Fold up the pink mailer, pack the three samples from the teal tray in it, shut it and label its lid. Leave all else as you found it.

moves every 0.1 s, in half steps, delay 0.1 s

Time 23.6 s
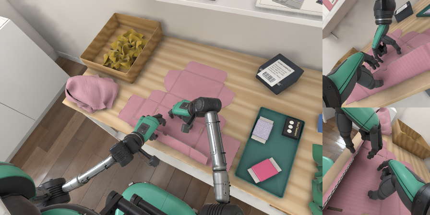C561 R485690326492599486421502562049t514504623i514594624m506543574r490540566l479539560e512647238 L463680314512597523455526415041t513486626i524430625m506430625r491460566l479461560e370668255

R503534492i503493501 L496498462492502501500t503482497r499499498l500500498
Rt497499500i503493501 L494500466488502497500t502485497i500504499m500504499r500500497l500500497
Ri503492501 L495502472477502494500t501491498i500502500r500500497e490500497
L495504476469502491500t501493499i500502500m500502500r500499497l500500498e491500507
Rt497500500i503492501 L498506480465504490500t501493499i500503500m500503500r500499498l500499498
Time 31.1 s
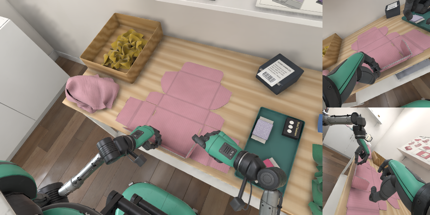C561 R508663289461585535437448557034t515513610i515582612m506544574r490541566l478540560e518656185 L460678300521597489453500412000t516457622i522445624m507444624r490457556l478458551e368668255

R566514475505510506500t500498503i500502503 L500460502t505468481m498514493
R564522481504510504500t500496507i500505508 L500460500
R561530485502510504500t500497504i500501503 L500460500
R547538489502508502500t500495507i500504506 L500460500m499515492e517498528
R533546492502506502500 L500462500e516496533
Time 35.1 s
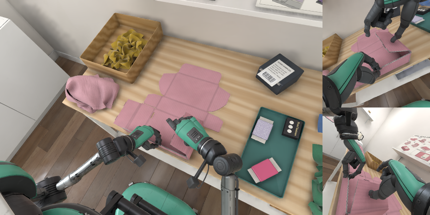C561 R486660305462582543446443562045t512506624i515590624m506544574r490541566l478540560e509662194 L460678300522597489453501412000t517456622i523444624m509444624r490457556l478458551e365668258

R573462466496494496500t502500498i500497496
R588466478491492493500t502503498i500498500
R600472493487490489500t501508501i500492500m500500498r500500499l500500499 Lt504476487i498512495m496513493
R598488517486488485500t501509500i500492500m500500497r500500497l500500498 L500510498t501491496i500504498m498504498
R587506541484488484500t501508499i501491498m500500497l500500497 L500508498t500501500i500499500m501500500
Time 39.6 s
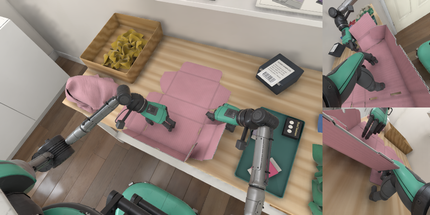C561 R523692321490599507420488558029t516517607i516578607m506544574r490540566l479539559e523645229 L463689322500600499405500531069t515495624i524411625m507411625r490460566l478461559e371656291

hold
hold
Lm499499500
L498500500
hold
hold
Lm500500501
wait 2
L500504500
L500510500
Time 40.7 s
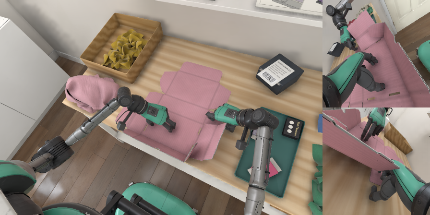C561 R523692321490599507420488558029t516517607i516578607m506544574r490540566l479539559e523645229 L463689322500600500405500531070t515496624i524411625m506411626r490460566l478461559e371656291

L498516500
L498518500m500499500
L498522500
L498524500
R500502502 Lt500499500
Lm500498501
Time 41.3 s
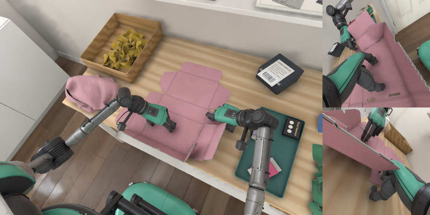C561 R523692321490599507420488558029t516517607i516578607m506544574r490540566l479539559e523645229 L464690322501600500405501531070t515497624i524411625m506412625r490460566l478461559e371656291

hold
Lt499498500
Lm500497501
R503500508 L496526500t499498501m500497502
R508500517
R508500521 Lt499497501
Li499499501
R503502506 Li499499500m500496501
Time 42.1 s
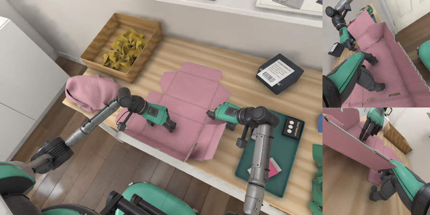C561 R524692323489599507420488558029t516517607i516578607m506544574r490540566l479539559e522643232 L464689322501600500405501531070t515497625i524411625m506412625r490460566l478461559e371656291

Li499499500
Lt499498500i499498500m500498501
Lt500495500i500501500m500502500r500500499l501500499
Lt500492500i500503500m500504500r500500497l501500497
R502502504
Lt500493500m500502500r500500497
Lt500494500i500502500r500500497l500500498
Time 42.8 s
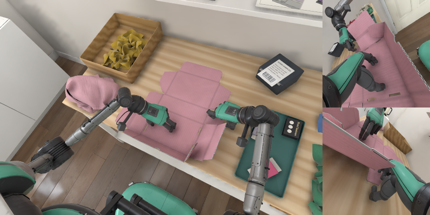C561 R524692323490599507420488558029t516517607i516578607m506544574r490540566l479539559e522643232 L464690322501600500405501531070t515497624i524411625m506412625r490460563l479461557e371656291

R500502504 Lt500495500m500501500l500499498
Lt500496500r500499499l500499499
Lt500497501i500501501m500500501l500500501
R500506502 Lr500499501
R500512502 Lr500500502l500500502
R500514502 Li500501500
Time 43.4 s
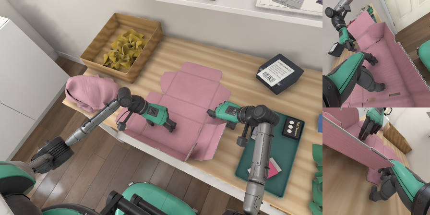C561 R524693324490599507420488558029t516517607i516578607m506544574r490540566l479539559e522643233 L464689322501600500405501531070t515497624i524411626m507412625r490459562l478460556e371656291

R502514504 Lt500496500m500501500
R502514504 Lt500493500i500503500m500502500l501500500
R500502502 Lr500500498l501500498
Lt500494500i500502500m500501500
hold
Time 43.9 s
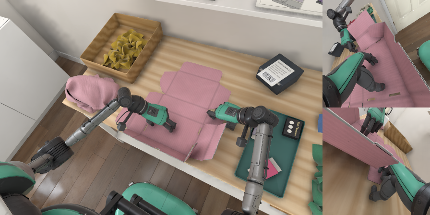C561 R524694324490599507420488558029t516517607i516578607m506544574r490540566l479539559e522643233 L464690322501600500405501531070t515497624i524411625m507412625r490459562l479460556e371656291

hold
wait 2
R497502506 Lt500495501
R493502509t500499500 Lt500496501
R489502509 Ll500500501
R489502507 Lt500497500i500501500r500500501
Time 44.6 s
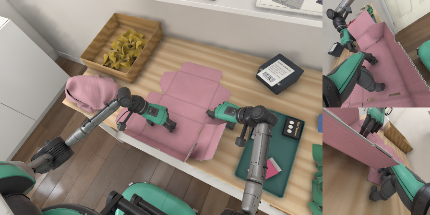C561 R523694324490599507420488558029t516516607i516578607m506544574r490540566l479539559e521643233 L464690322501600500405500531070t515497624i524411625m507412624r490459561l479460555e371656291

R489502507 Lm500500501r500500502l500500502
R489502507
R493502507 Lt500498501
Lr500500501
Rt500501500 Ll500501501
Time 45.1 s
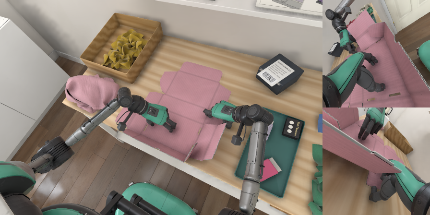C561 R521694325490599507420488558030t516515607i516578607m506544574r490540566l479539559e520643234 L464690322501600500405501531071t515497624i524411625m507412625r490459563l479460557e371656291

Lr500500501
hold
R495502507t500502499 Lt500497500
R489504509 Lt500496500
Lr500500499
Rt500503499 Ll500499499
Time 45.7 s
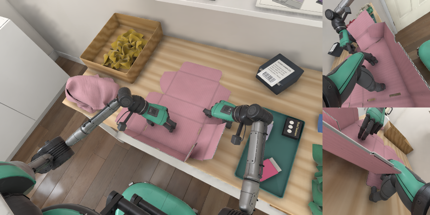C561 R521694326490599507420488558031t515515607i516578607m506544574r490540566l479539559e520643234 L464690322501600500405501531070t516498624i524411625m507413625r490459564l478461558e371656291

Lt499496500
hold
R491502507t501504499 Lt499497500r500500501l501500501
R491492507
R489480507t501504498
R487470507
R485466508t502505497
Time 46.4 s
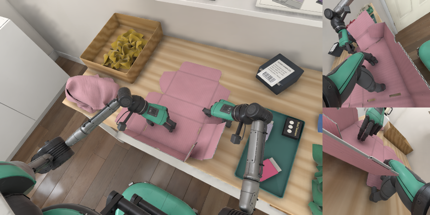C561 R520691326490599507420488558031t515515608i516578607m506544574r490540566l479539559e521643234 L464690322501600500405501531071t516498624i524412625m506413625r490459564l479460558e371656291

R481466510 Lm500498501
R477468513
R471472515t503503498
R473478515
R494494505t503501499
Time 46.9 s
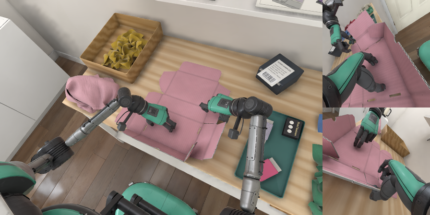C561 R517682328490599507420488558026t515519606i516578607m506544574r490540566l479539559e521642235 L464690322501600500405501531071t516498624i524412625m506413625r490459564l479460558e371656291

R519514492t503499500
R533538484
R533550486502500502500t499497501
R519554494507500507500t498497501
R504546502509500513500
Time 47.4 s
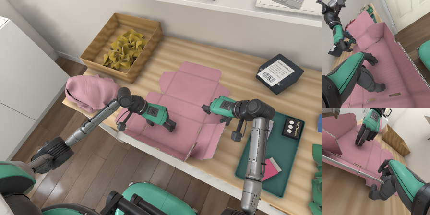C561 R521688326489599508420486558027t518518606i516578607m506544574r490540566l479539559e521643233 L463690322501600500405501531071t516498624i524411625m506412625r490459564l479460558e371656291

R485528512507500511500
R470508517
R468482520
R474462517
R472456517
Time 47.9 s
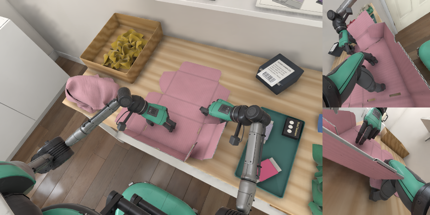C561 R516690328483598512421479557029t516517607i516578607m506544574r490540566l479539559e519645234 L463690322501600500405501531071t516498624i524411625m506412625r490459564l479460558e371656291

R464462520
R458472525
R453482527
R451492529
R451504529t499500500
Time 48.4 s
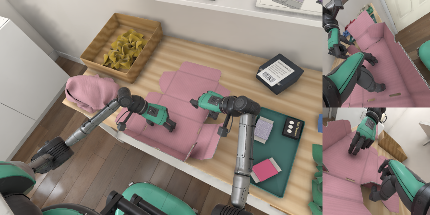C561 R505682334483598512421479557029t516516607i516578607m506544574r490540566l479539559e516645238 L463690322501600500405501531071t516498624i524411625m506413625r490459564l479460558e371656291

R455520527
R458530525
R468536520
R475536515
R487526509
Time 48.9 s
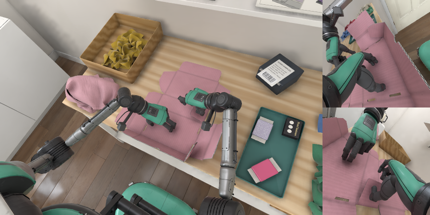C561 R495688339483598512421479557029t515516607i516578607m506544574r490540566l479539559e510645242 L463690322501600500405501531071t516498624i524411625m506413625r490459564l479460558e371656291

Rt501500500
hold
hold
R506468499495500494500 L498494498r500500501
R508434495491500489500t500498501i500501501 L496462498t499498501i500499501m500498501l500500501
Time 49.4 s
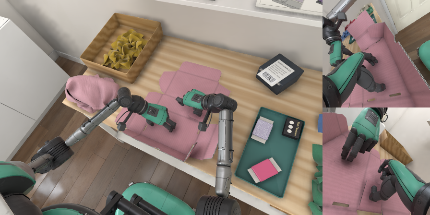C561 R494690340483598512421480557029t516516607i516578607m506544574r490540566l479539559e510645242 L463690322501600500405501531071t516497624i524411625m506412625r490459564l479460558e371656291

R500426484491500489500 L498432500t500501500i500498500m500498500
R489444471493502491500t499497503i499503503 L492424501500500498500t500501500i500499500m500499500r500500501l500501501
R480464460493502493500t499497503i499503504e519508472 L470430505497498488500i500501500m500500499
R473474457495502494500t499498503 L447436512494496479500t500497500i500503500m500503500
R469480453495500494500t500497505i500503506 L428444518491494473500t500495500m500502500
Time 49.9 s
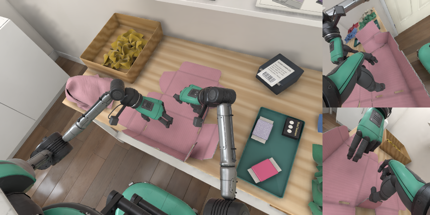C561 R492675334492600506420490559035t515513610i515581611m506544574r490540566l479539559e515645237 L459673323505600499405506530071t515496624i524411625m506410625r491460566l479461559e366654293

R469482451493502495500i500502504 L420448519489494469500t501487500i500506500m500506500r500500498l500499498
R469482451493502495500t500495507i500505507 L417456515488494467500t500497500i500503500m500504500r499500500l500499500
R471482453495502494500t500498503i500502502 L420464507490494467500t500490500i500506500m500506500r500500499l500500499e440510444
R471482453495500494500t500495507i500505507 L424482490490494467500t499501500i500502500m500502500r500500501l500500501
R473484455495502494500t500497506i500503506 L429502476490492467500t500495500i500503500m500502500
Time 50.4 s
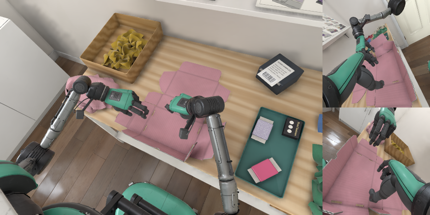C561 R485670321498600502421497561042t515508617i515586618m506544574r490540566l479539559e518649230 L440661326534594492409535523054t515486624i524417625m506417625r490460565l479461559e349655281

R481490470t500497505 L432516463492492467500t501486498i499508500m500507499r500500498l500500499
R493496489498500500500 L433522457492490465500t500498500i500505500m500505500r500500501l500500501
L433526455492490465500t500495500i500504500m500504500r499500500l501500500
L437526459493492469500t499506501i501500500m500500501r500500502l501500501
Rt500499500 L459518472496494480500i500499500
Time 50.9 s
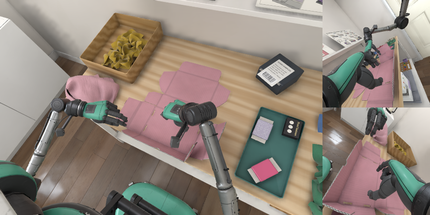C561 R481668316499600500421499561046t515505623i515589624m506544574r490540566l479539559e518649228 L424664316562578491423562513041t515480624i523423625m506423625r490460565l479461559e342660252

L483510488497498492500
Lt500502500
hold
hold
L500500500
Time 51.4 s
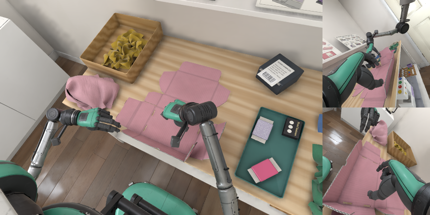C561 R481668316499600500421499561047t515504623i515589624m506544574r490540566l479539559e518649228 L420666314566574490426567510046t515483625i523423625m506422625r490460566l479461559e342660248

R500498498
R498498496
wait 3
Ri500501500
Rt500497501i502505501m499500510
Rt500491501i505508501m499511531
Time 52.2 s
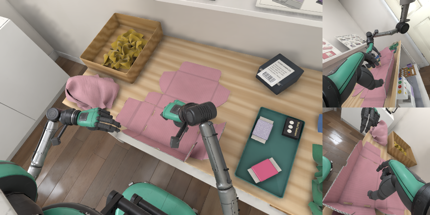C561 R481668316499600500421499561048t515504623i515590624m506544575r490540566l479539559e518649228 L420666314566574490426567510046t515484625i523423625m506422625r490460566l479461559e342660249

Rt500487500i506513500m499540547
Rt500487499i506511499m501553540
Ri505508499m501550520
Rm501530503
hold
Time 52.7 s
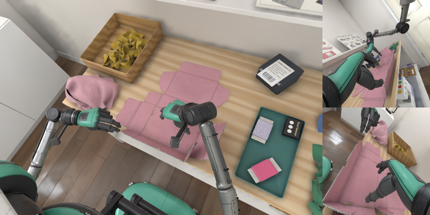C561 R481668316499600500421499561096t515488623i523606624m506598626r490540566l479539559e518649228 L420666314566574490426567510046t515484625i523423625m506422625r490460566l479461559e342660249

hold
R500516500t500501501i500499501m500499500
R500530500t500508502i500496501m500495500r500500499l500500499
R500540500t500502501i500498501m500498500r499500500l500500501
R500538500500498498500t500506501i500494501m500495500
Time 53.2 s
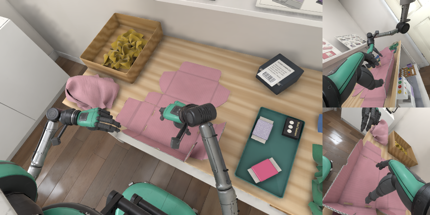C561 R481672316499600500421499561096t515491624i524604625m506602625r490540566l479539559e517651226 L420666314566574490426567510046t515484625i523423625m506422625r490460566l479461559e342660249

R500538500t500508502i500494501r500500499l501500500
R500538500t500502500i500497500m500498500r501500500
R500540502t500502500i500498500m500497500
R500540500i500496500m500495500r500500501
R500542500
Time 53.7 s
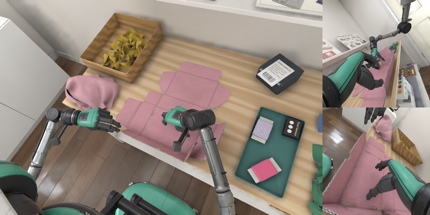C561 R481682316500600500420500561088t515495625i524598626m506598625r491540566l479539559e516653224 L420666314566574490426567510046t515484625i523423625m506422625r490460566l479461559e342660249

R500540500
R500526500t500501499
Rt500501500m500499500
Rt500509501i500496500m500495500r500500498l500500499
Rt500501500i500501500m500499500r500500499l500500501
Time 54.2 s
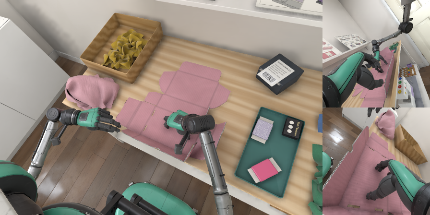C561 R481689316500600500420500561081t515498625i524594626m506594625r490540566l479539559e515654223 L420666314566574490426567510046t515484625i523423625m506422625r490460566l479461559e342660249

Rt500507500i500497500m500497500r500500499l500500499
R500504500t500497499i500502500m500503500r500500501l500500501
R500510500
R498514500
R500516500
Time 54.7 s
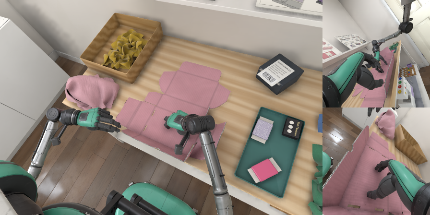C561 R481690316500600500420500561078t515500624i524594626m506592625r490540566l479539560e515654223 L420666314566574490426567510046t515484625i523423625m506422625r490460566l479461559e342660249

R500520498
R502522498m500504501
Rm500505501
Rm500506501
Ri500501499
Rm500507501
R502524498m500508501 L504504502
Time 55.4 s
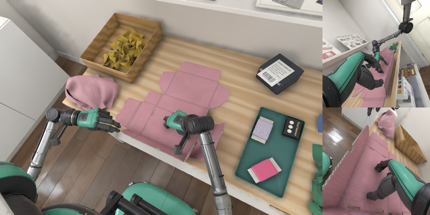C561 R481690316500600501421500561079t515499624i524594625m506591625r490540566l479539560e515654223 L420666313566574490426567511046t515484625i523423625m506422625r490460566l479461559e342660248

R502526498 L516524500
Rm500509501 L530546499
Rt500501501m500510502 L536554500500498500500
L537548506
Rm500511502 L533522523500500502500
